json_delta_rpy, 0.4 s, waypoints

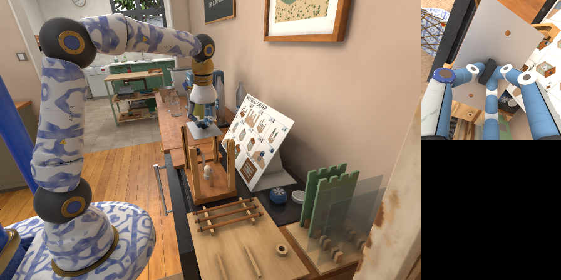R 456 223 262, 0 17 -98, 100 0 0, 6, tips 0 -18 146, 6 5 144, -5 5 145. Base. Camera 303 -470 539, 21 87 -44, 96 -27 -6

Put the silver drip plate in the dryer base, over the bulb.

{"arm": {"position": {"x": 3.8, "y": -1.5, "z": -82.9}, "rotation": {"roll": 0.5, "pitch": 1.4, "yaw": -0.1}, "grip": 0.00, "thumb": {"thumb_x": 0.0, "thumb_y": 15.1, "thumb_z": -7.9}, "index": {"index_x": -14.8, "index_y": -10.0, "index_z": -10.9}, "middle": {"middle_x": 15.8, "middle_y": -11.0, "middle_z": -11.9}}, "base": {"forward": 0.0, "left": -0.1, "turn_left": 0.0}}
